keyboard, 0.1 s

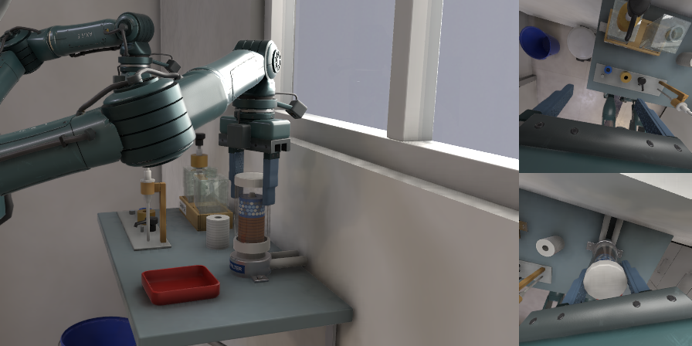R -6 208 903, 0 100 -1, 75 0 -67, 58. L -256 149 1221, 0 100 0, 35 0 -94, 110. Base. Camera 338, 0 19 98, 100 -2 0

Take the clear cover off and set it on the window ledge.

R> r6 x11
